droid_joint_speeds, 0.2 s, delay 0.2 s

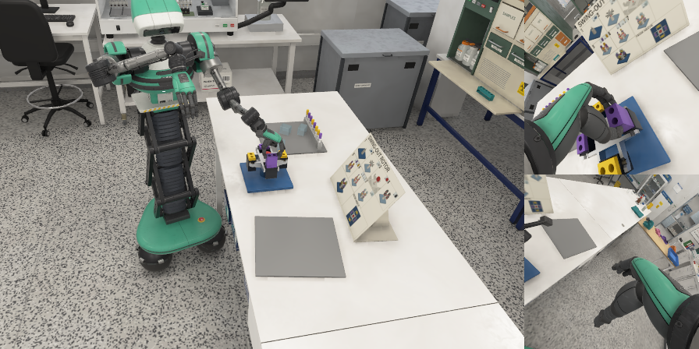R joints 106 23 -77 80 -110 91 -125, 557 -44 454, 0 0 -100, 100 0 0, 96, tips 15 -12 123, 21 106 124, 4 106 125, -13 107 122, -28 104 102. L joints 56 6 -15 55 -21 -100 75, 631 298 182, 2 -1 -100, -26 -97 1, 42, tips 15 -16 124, 24 -72 126, 7 -73 125, -10 -43 56, -22 -41 51. Torso joints 415. Base. Camera 1930 -483 1245, -69 39 -61, 46 89 5

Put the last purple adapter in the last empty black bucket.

[0.00, 0.00, 0.00, 0.01, 0.00, 0.00, 0.00, 0.00, 0.000, 0.000, 0.000, 0.000, 0.000, 0.000, 0.000, 0.000, 0.000, 0.000, 0.000, 0.000, 0.000, 0.000, 0.000, -0.07, -0.02, 0.00, -0.09, -0.02, 0.13, 0.08, 0.72, 0.000, 0.000, 0.000, 0.000, 0.000, 0.000, 0.000, 0.000, 0.000, 0.000, 0.000, 0.000, 0.000, 0.000, 0.000, 0.000, 0.000, 0.000, 0.00]
